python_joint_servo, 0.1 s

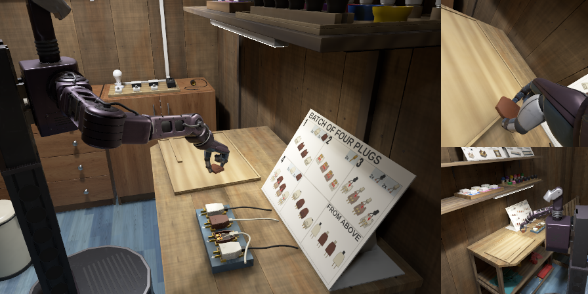R joints 85 95 -102 114 69 -40 24, 415 -396 77, 0 0 -100, 100 7 0, 20, tips 13 17 105, 13 61 106, 6 37 55, -8 34 50, -18 34 45. Torso joints 622. Base. Camera -86 -1191 587, 49 76 -42, 83 -55 -2
arm.servo_j([1.489, 1.650, -1.776, 1.984, 1.198, -0.693, 0.421])
arm.gripper.move(0.020)
arm.move_thumb(0.013, 0.017, 0.105)
arm.move_index(0.013, 0.061, 0.106)
arm.move_middle(0.006, 0.037, 0.055)
arm.move_ring(-0.008, 0.034, 0.050)
arm.move_little(-0.018, 0.034, 0.045)
torso.move(0.622)
base.move(0.000, 0.000, 0.000)

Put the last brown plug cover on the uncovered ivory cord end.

arm.servo_j([1.512, 1.718, -1.789, 2.028, 1.026, -0.785, 0.723])
arm.gripper.move(0.005)
arm.move_thumb(0.013, 0.023, 0.104)
arm.move_index(0.013, 0.055, 0.105)
arm.move_middle(0.006, 0.037, 0.056)
torso.move(0.617)
